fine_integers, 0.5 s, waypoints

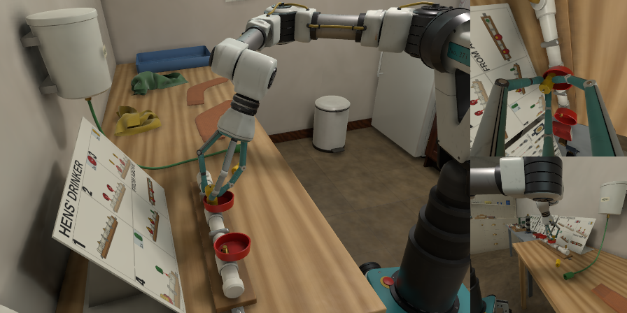R 622 20 104, 41 24 -88, -81 54 -23, 23, tips 0 -19 198, 14 7 198, -17 9 199. Base. Camera 573 650 587, -1 -85 -53, -100 5 -6
62227,2050,10385,-13057,23075,75,2319,0,-1906,19802,1415,693,19818,-1692,899,19853,0,0,0

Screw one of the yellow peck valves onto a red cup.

62230,2121,10413,-12980,23354,125,3472,0,-2525,19811,2115,1081,19814,-2239,1249,19865,0,-13,0
